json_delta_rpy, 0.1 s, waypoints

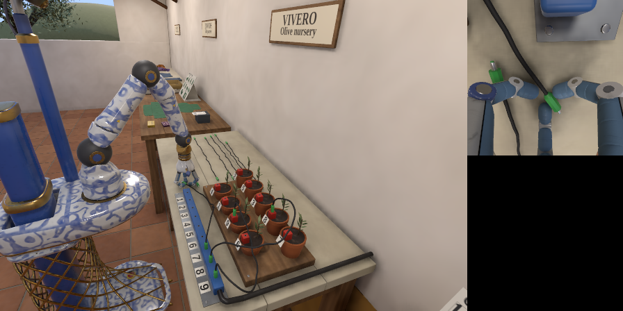R 408 80 -2, 0 -1 -100, -79 62 0, 21, tips 0 -18 132, 16 9 132, -16 9 131. Base. Camera 143 -928 680, 41 79 -45, 89 -45 3

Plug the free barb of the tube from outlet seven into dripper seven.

{"arm": {"position": {"x": -0.3, "y": 0.0, "z": -3.5}, "rotation": {"roll": 0.1, "pitch": 0.0, "yaw": -0.1}, "grip": 0.09, "thumb": {"thumb_x": 0.0, "thumb_y": 3.4, "thumb_z": 1.1}, "index": {"index_x": -3.9, "index_y": -2.5, "index_z": 1.1}, "middle": {"middle_x": 3.7, "middle_y": -2.6, "middle_z": 1.1}}}
